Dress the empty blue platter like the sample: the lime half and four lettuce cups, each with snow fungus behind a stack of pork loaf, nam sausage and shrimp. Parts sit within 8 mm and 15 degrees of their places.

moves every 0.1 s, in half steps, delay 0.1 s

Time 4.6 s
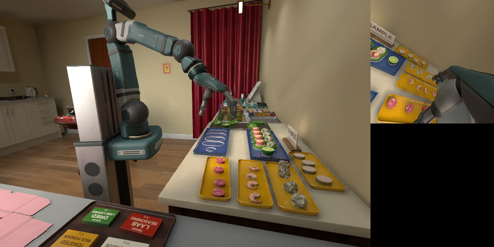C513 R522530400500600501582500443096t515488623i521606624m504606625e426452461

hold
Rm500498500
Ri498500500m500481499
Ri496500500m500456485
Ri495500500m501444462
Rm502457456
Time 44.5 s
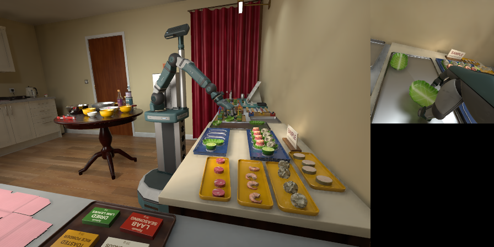C513 R571566546525595517555501416035t515511625i515578626m506544569e480465600

R448476419506534485500
R447478417506534485500t501504499
R447484415506534485500
R445488413504534483500
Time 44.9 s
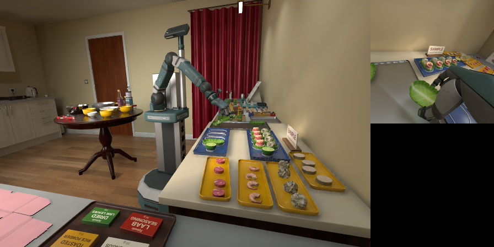C513 R560560527541590513530500405034t515511624i515578626m506544569e474464596

R443496411504534483500
R442500409503534481500
R442504407501532482500
R440506408499532482500
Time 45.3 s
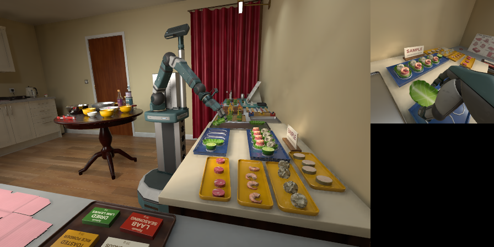C513 R551559511552585506509501400034t516511624i515578626m506544569e472465592

R440510406499530482500
R440512406497530480500
R443516411497528482500
R448520419498524484500
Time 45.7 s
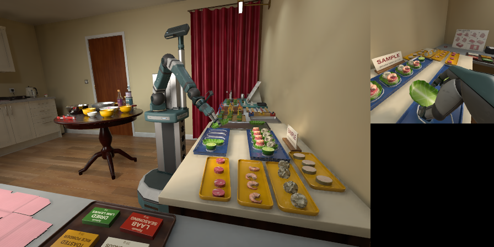C513 R539562490564576491486501401034t516511624i515578626m506544569e469469582

R456530434496520486500
R466542450497514490500
R478548471497508494500
R488546486
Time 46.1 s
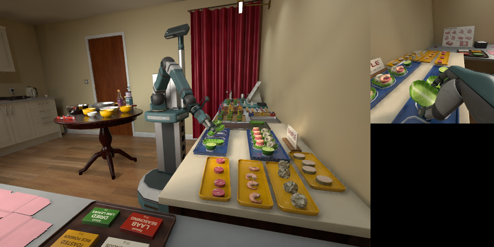C513 R533568479568572484476501403034t516511624i515578626m506544569e469474576

R495534495500502498500
R498524498
R498512500
R498504500t501504500i500495499
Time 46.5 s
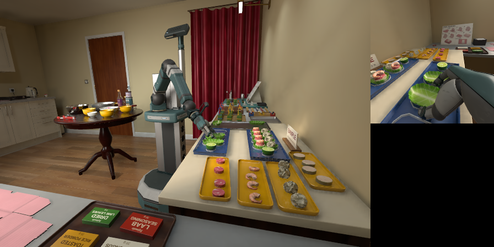C513 R532575478568571483475501403034t516512624i516578626m506544569e471478572

hold
hold
Rt500502500i500498500
R500498500t499500500i500500501
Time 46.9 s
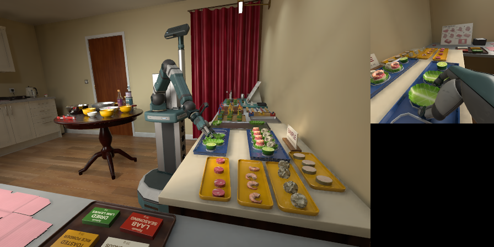C513 R532575478568571483475501403033t516512624i515577625m506544569e471479571

Rt499498500i500503500
Rt500495500i501504500
Rt500494500i500508499m500500501
Rt500496500i500506500m500500503
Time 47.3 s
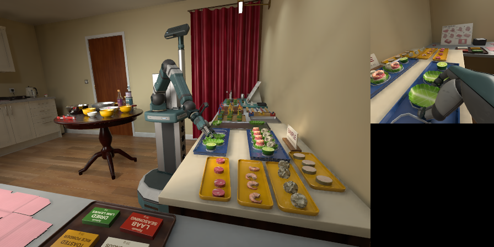C513 R532575478568571483475501403038t516509624i516580626m506544569e471479571

Rt499500500m500500504
R500490500t500502500
R500476502m500500502
R505458518501494506500
